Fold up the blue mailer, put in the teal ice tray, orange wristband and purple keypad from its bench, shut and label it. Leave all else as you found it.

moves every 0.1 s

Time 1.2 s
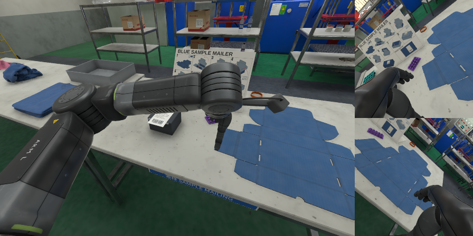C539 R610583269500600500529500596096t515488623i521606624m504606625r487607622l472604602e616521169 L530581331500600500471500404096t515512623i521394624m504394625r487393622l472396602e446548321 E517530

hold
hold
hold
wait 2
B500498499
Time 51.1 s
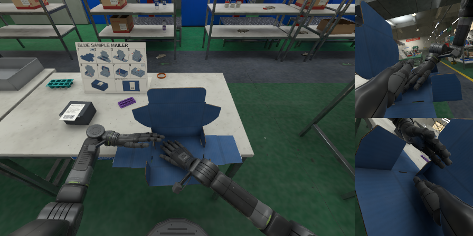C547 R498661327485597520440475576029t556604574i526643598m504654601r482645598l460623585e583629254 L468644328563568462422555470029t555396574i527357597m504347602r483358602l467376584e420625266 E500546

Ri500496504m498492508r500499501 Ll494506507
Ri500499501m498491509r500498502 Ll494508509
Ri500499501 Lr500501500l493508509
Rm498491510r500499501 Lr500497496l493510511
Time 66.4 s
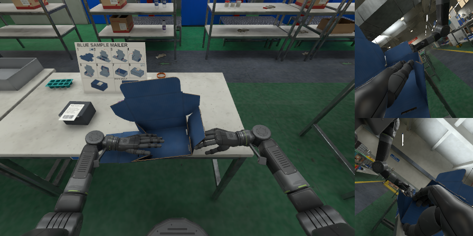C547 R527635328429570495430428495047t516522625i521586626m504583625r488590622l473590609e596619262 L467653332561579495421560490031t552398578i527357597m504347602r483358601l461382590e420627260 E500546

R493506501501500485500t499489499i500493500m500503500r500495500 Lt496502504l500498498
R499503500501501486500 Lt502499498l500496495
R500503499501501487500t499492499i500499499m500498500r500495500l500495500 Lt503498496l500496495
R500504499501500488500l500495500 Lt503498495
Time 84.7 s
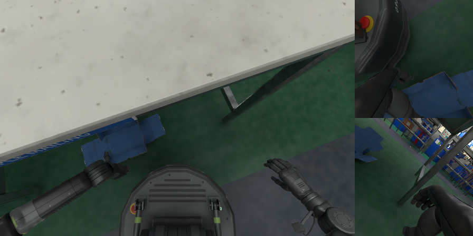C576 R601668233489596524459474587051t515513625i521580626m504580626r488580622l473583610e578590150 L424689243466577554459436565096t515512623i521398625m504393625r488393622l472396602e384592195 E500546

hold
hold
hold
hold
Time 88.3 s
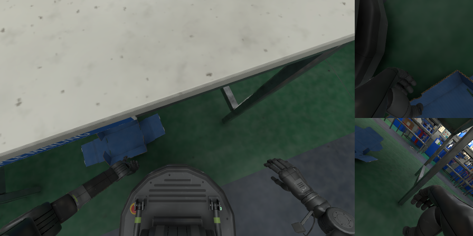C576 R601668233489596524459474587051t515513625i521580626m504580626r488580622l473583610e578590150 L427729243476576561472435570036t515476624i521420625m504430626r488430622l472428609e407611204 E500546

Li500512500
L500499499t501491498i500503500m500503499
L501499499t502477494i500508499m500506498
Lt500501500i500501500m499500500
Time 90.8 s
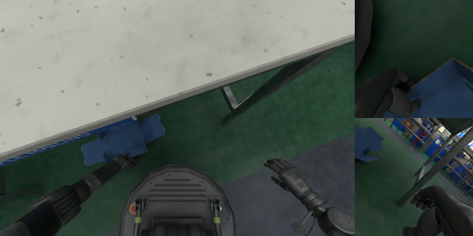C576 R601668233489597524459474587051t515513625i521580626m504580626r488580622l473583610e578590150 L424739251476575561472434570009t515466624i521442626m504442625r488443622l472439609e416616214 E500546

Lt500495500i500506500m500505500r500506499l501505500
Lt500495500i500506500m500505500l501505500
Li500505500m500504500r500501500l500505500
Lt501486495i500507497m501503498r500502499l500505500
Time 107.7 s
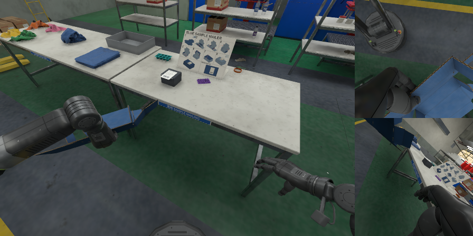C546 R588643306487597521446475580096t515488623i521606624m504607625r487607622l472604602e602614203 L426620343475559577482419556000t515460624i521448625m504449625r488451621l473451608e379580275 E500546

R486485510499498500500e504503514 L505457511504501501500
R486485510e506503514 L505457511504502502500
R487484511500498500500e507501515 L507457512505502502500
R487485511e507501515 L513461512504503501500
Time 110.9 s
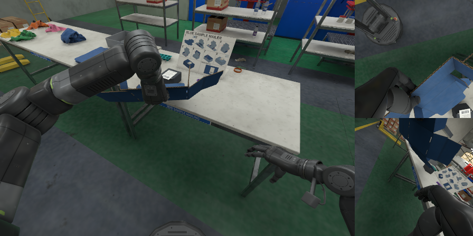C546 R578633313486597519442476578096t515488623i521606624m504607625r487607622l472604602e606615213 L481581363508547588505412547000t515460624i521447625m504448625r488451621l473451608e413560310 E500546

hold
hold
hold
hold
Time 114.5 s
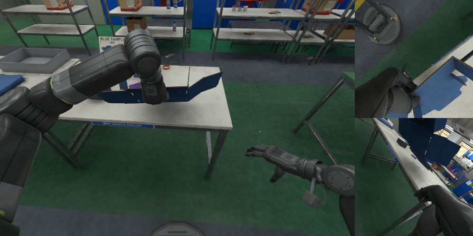C546 R578632313486597519442476578096t515488623i521606624m504607625r487607622l472604602e606615213 L481581363508547588505412547000t516460624i522448625m504449625r488451621l473451608e414560310 E500546

B566511486
B564511486
B562510487
B559510487
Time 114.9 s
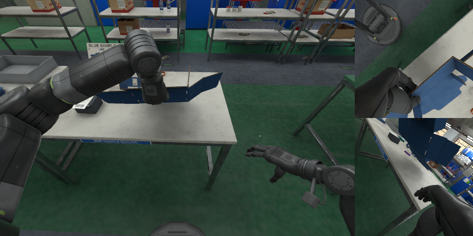C546 R578632312486597519442476578096t515488623i521606624m504607625r487607622l472604602e606615213 L481581363508548588505412547000t516460624i522448625m504449625r488451621l473451608e414560309 E500546

B553509488
B547508490
B540507492
B531505493
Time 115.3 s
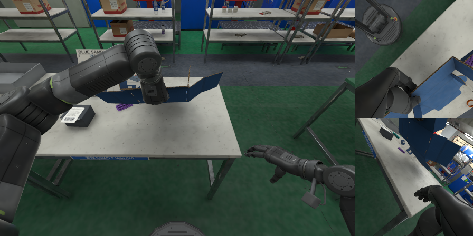C547 R578632312486597519442476578096t515488623i521606624m504607625r487607622l472604602e606615212 L481581362508548588505412547000t516460624i522448625m504449625r488451621l473451608e414560309 E500546

B522504495
B513502497
hold
hold
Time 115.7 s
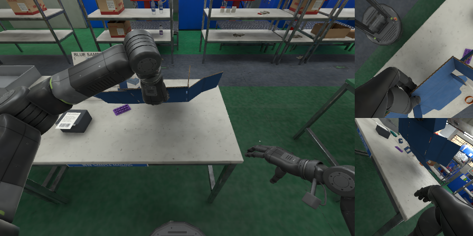C547 R578632312486597519442476578096t515488623i521606624m504607625r487607622l472604602e606615211 L481581362508548588505412547000t516460624i522448625m504449625r488451621l473451608e414560309 E500546

hold
hold
hold
hold
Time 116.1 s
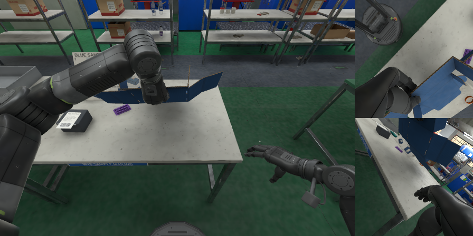C546 R578632313486597519442476578096t515488623i521606624m504607625r487607622l472604602e606615213 L481581363508547588505412547000t516460624i522448625m504449625r488451621l473451608e413560310 E500546

hold
Lm500507497r501505498
hold
hold
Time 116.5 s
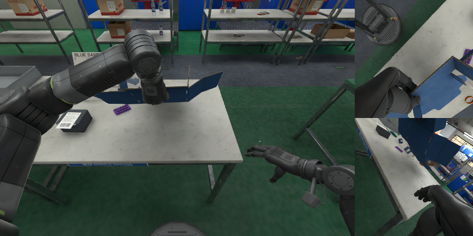C546 R578632313486597519442476578096t515488623i521606624m504607625r487607622l472604602e606615213 L481581363508547588505412547000t516460624i522448625m504449625r488451621l473451608e414560310 E500546

hold
hold
hold
hold
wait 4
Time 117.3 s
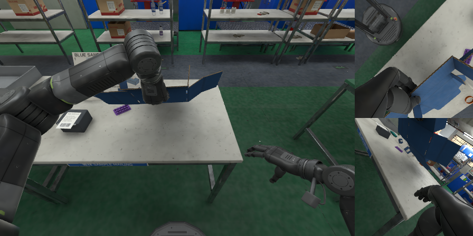C546 R578632313486597519442476578096t515488623i521606624m504607625r487607622l472604602e606615213 L481581363508547588505412547000t516460624i522448625m504449625r488451621l473451608e414560310 E500546

hold
hold
hold
hold
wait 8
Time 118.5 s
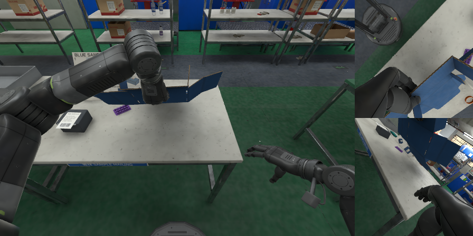C546 R578632313486597519442476578096t515488623i521606624m504607625r487607622l472604602e606615213 L481581363508547588505412547000t516460624i522448625m504449625r488451621l473451608e414560310 E500546

hold
hold
hold
hold
Lt502465480m501506497r501506497
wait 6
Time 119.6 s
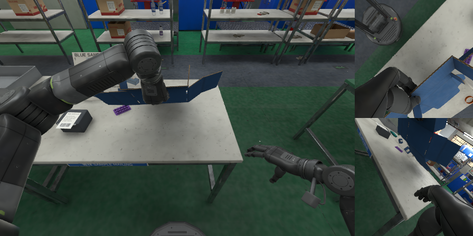C546 R578632313486597519442476578096t515488623i521606624m504607625r487607622l472604602e606615213 L481581363508547588505412547000t516460624i522448625m505449625r488452621l473451608e414560310 E500546

L512509499499500500500
L525519499498499500500
L532525499498499500500
L530526499498499499500
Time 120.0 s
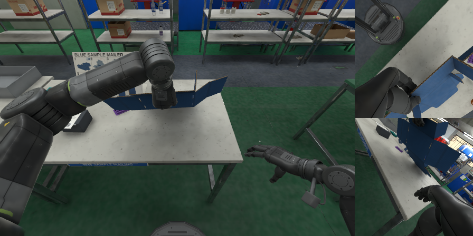C546 R578632313486597519442476578096t515488623i521606624m504607625r487607622l472604602e606615213 L489588363507550586505413549000t516460624i522448625m505449625r488452621l473451608e421563312 E500546

L524529497497499499500
L518532494497500500500
L510535492496500500500
L505537491496500500500
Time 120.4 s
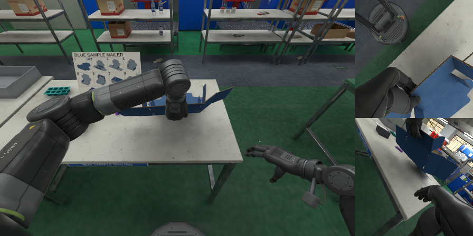C546 R578632313486597519442476578096t515488623i521606624m504607625r487607622l472604602e605615213 L497600361507553584505415553000t516460624i522448625m505449625r488452621l473451608e428569313 E500546

L501537490496500500500
L500537490495500500500
L500537490495500500500
L500537490495500500500
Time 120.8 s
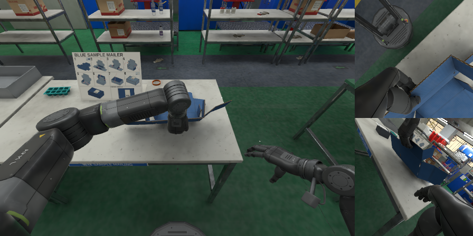C546 R578632313486597519442476578096t515488623i521606624m504607625r487607622l472604602e606615213 L498616357506559580505419559000t516460624i522448625m505449625r488452621l473451608e428577311 E500546

L499536489495500500500
L499534489496500500500
L499533489496500500500m500507496r502508496
L499531489495500500500
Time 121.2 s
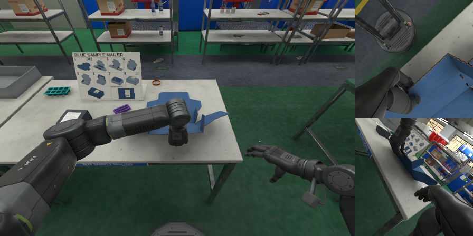C546 R578632313486597519442476578096t515488623i521606624m504607625r487607622l472604602e606615213 L498633352505565576505424565000t516460624i522448625m504448625r488450622l473450608e428585308 E500546

L499531489495500499500
L499530489495500499500
L499524493
L499515498
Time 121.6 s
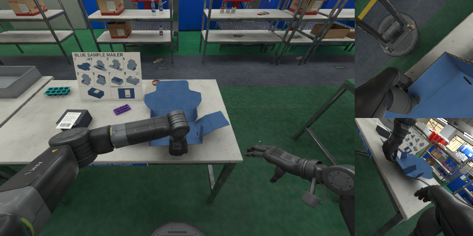C546 R578632313486597519442476578096t515488623i521606624m504607625r487607622l472604602e606615213 L498646348505569572505428569000t516460624i522448625m504448625r488450622l473449609e429590306 E500546

L499511500t502466481i497522488l502502499
L500511500
L499511500
L499510500
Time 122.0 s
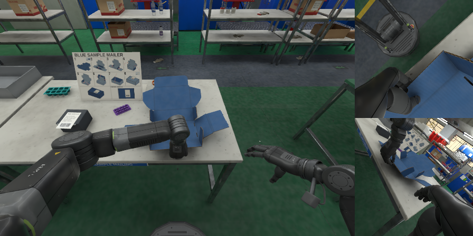C546 R578632313486597519442476578096t515488623i521606624m504607625r487607622l472604602e605615213 L498651348505569572505428569000t516460624i521448625m504448625r488450622l473449609e429592305 E500546

L499506500
hold
L499500500499500499500
hold
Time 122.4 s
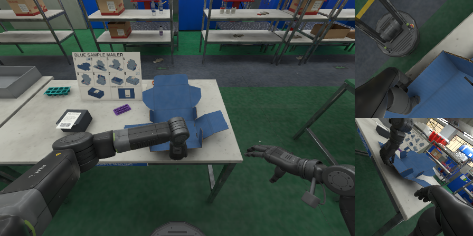C546 R578632313486597519442476578096t515488623i521606624m504607625r487607622l472604602e606615213 L498652348505569572505428569000t516460624i521448625m504448625r488450622l473449609e430593305 E500546

hold
hold
hold
Lt502467482m500506497r501509495l503503499
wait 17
Lt501467483i498522489r502510494l501503498
hold
hold
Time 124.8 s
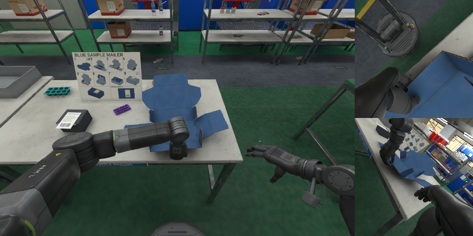C546 R578632313486597519442476578096t515488623i521606624m504607625r487607622l472604602e606615213 L498652348505569572505428569000t515460624i521447625m503448625r489450622l473449608e430593305 E500546

Lr501508495
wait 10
Lt501468483r500507496l503503499
hold
hold
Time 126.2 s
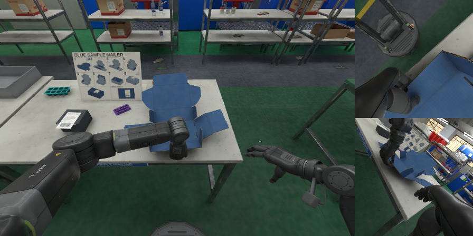C546 R578632313486597519442476578096t515488623i521606624m504607625r487607622l472604602e606615213 L498652348505569572505428569000t515460624i521447625m503448625r487450621l474449609e430593305 E500546

Lr502509495
hold
L499499500500500500500t501475489i499517492m501505498r501507497l502502499
Lt500491497i500506498m500502499r500502499l500501500
Lt500501500i501500500m500499500r499500500l500499500
Lt501501500i502499500r500499500
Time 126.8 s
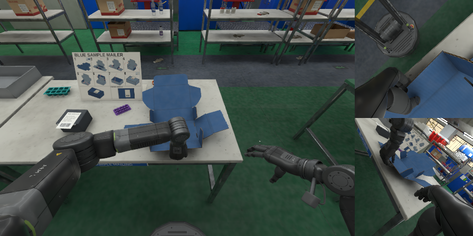C546 R578632313486597519442476578096t515488623i521606624m504607625r487607622l472604602e606615213 L498652348505569572506428569000t515461624i519447626m503448626r487449622l473448609e430593305 E500546

L499500501t500501500i501498500m500498500r500498499l500498500
Lt500501500i501497500m500497500r500497499l500498500
Lt500504500i501494500m500493500r500496499l500495500
Lt500512500i500489500m500488500r501491499l500490500
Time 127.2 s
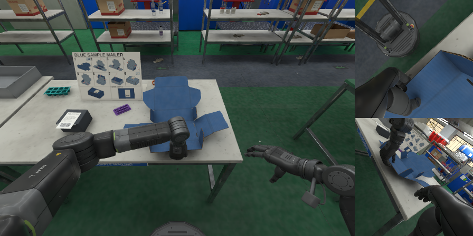C546 R578632313486597519442476578096t515488623i521606624m504607625r487607622l472604602e606615213 L498652348505569572505428569006t515464624i521443625m503444625r487445621l473443609e430593305 E500546

Lt500519499i500485500m500485500r501487500l501482499
Lt500514500i500488500m501488500r500484501l500487500
Lt500506500i500493500l500491500
Lt500499501
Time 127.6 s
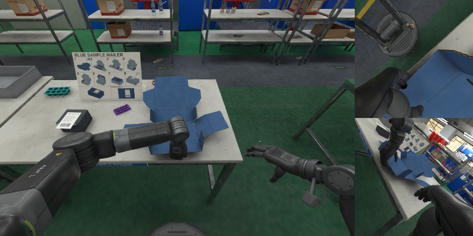C546 R578632313486597519442476578096t515488623i521606624m504607625r487607622l472604602e606615213 L498652348505569572505428569036t515480624i521429625m504429625r488430621l473427609e430593305 E500546

Lt500498500m500499500
hold
L499499498t500501500i500498500m500498500r500498500l500498500
L500498492
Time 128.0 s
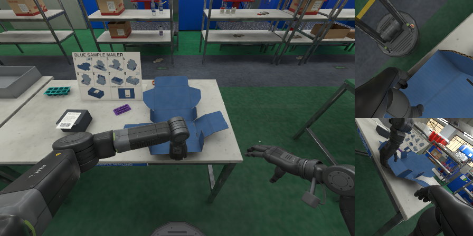C546 R578632313486597519442476578096t515488623i521606624m504607625r487607622l472604602e606615213 L498652347505569572505428569037t515479624i521427625m504427625r487426622l473424609e430593305 E500546

L500498485t500503500i500498500m500498500r500498500l500497500
L501497479t500507500i500493500m500493500r500493500l500493500
L501495477i500494500
L502494476
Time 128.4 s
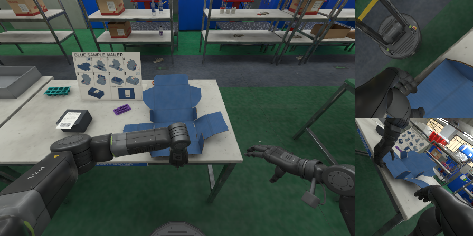C546 R578632313486597519442476578096t515488623i521606624m504607625r487607622l472604602e606615213 L499651339505569572505428569050t515486624i521421626m504420625r487420622l473418609e428594304 E500546

L502494475
L501494474
L501494476
L500496485
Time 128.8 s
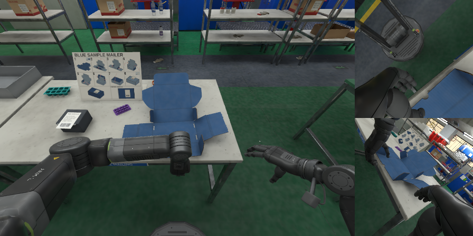C546 R578632313486597519442476578096t515488623i521606624m504607625r487607622l472604602e606615213 L500649329505569572505428569051t515486624i521420625m504419625r487419622l473417609e427596302 E500546

hold
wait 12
L499499500
hold
hold
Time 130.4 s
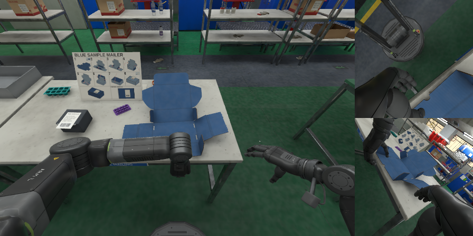C546 R578632313486597519442476578096t515488623i521606624m504607625r487607622l472604602e606615213 L500648328505569572505428569051t515486624i521420625m504419625r487419622l473417609e427596302 E500546

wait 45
Lt508496501i500494500m500498500
Lt535478497i501480498m500488501r500493501l499499499
Lt552456483i503456487m500463500r498474499l497493498
Lt544438465i504451478m500445489r497453489l492477490
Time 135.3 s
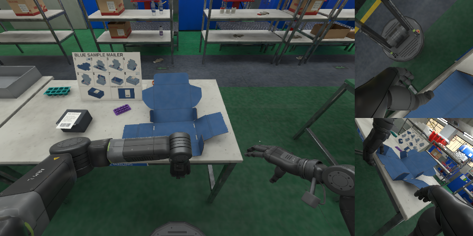C546 R578632313486597519442476578096t515488623i521606624m504607625r487607622l472604602e606615213 L500648328505569572505428569052t561457616i523387619m504393628r486401622l471412608e427596302 E500546

Lt509433455i504461476m500445476r496451479l490468483
Lt487450464m501466478r497466479l492472481
Lt486475481i501492492l495483486
Lt492491494i501497496m500495495r499493493
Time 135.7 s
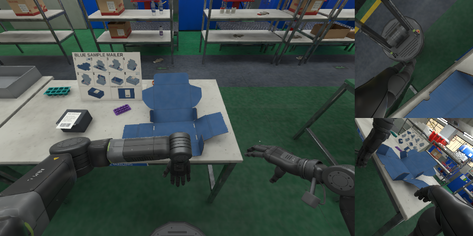C546 R578632313486597519442476578096t515488623i521606624m504607625r487607622l472604602e606615213 L500648328505569572505428569030t559398575i526358598m505348604r483358600l461379587e427596302 E500546

Lt496497498l499497496
Lt497499500
Ri500499501 Ll500499499
Rt515507502i501506498m500503499r500501499
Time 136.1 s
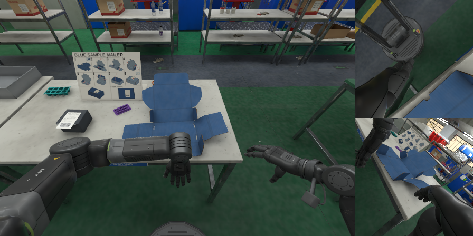C546 R578632313486597519442476578096t516488623i521606624m504607625r487607622l472604602e606615213 L500648328505569572505428569029t555396574i527357597m504347602r482355598l460377585e427596302 E500546

Rt546537498i502519490m500515497r499508497l499502499
Rt559568481i504528482m501527492r498520491l496506496
Rt539588460i505532475m501537482r497525486l492512490
Rt497581455i504521482r496526482l491514488
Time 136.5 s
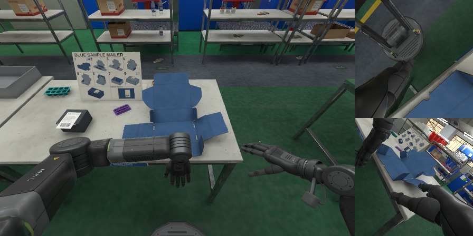C546 R578632313486597519442476578057t581567596i526637605m504642613r485630611l466612597e606615213 L500648328505569572505428569029t555396574i527357597m504347602r482355598l460377585e427596302 E500546

Rm500514489l492513487
Ri501503496m500508492r498509491
Rt489507497i500502497r499505495
Rr500503497l499502497 L499498500500499499500
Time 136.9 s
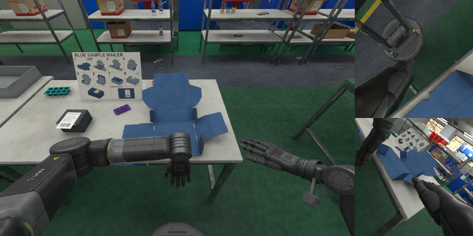C546 R578632313486597519442476578030t559602576i527641600m504653603r482643599l460621587e606615213 L500648328505569572505428569029t555396574i527357597m504347602r482355598l460377585e427596302 E500546

L496487500498493496500
Rl500501499 L492476500496486494500
Rt500501499l500500499 L490469500496482492500
Rl500501499 L490469500496482492500
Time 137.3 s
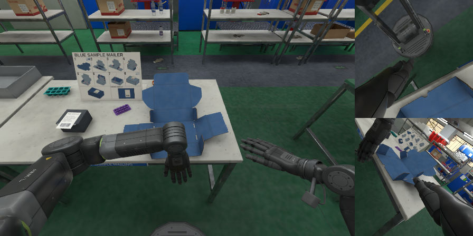C546 R578632313486597519442476578028t556603575i526641600m504653602r482645598l460621587e606615213 L497639327498573569484432572029t555396574i527357597m504347602r482355598l460377585e424595302 E500546

Rl500501498 L490471500496482492500
L489474501496482492500
Rt501500500 L486479502496482492500
Rl500499501 L484484503496482492500
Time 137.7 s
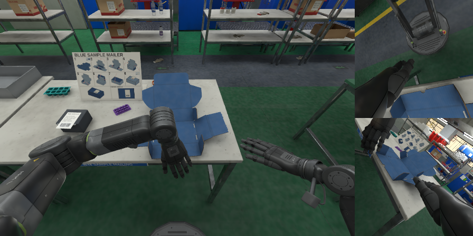C546 R578632313486597519442476578028t556604575i526641600m504653602r482645598l461621588e606615213 L493630328490577563462439569029t555396574i527357597m504347602r482355598l460377585e418593301 E500546

Rt499500500l500502497 L483488504496482492500
L482492504496482492500
L480496505496482492500
Rl499503496 L479498505495482492500
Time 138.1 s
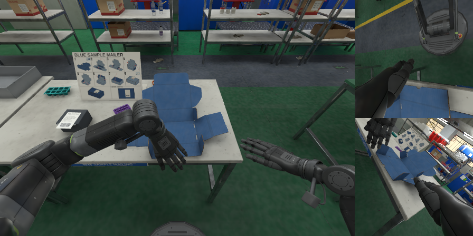C546 R578632313486597519442476578028t555604575i526641600m504653602r482645598l461620589e606615213 L484626329484583553435450557029t555396574i527357597m504347602r482355598l460377585e411594297 E500546

L478500506495483492500
R496499502 L478500506496482492500
R483500512500499500500 L478500506496482492500
R469501523500498500500 L478500506496482492500
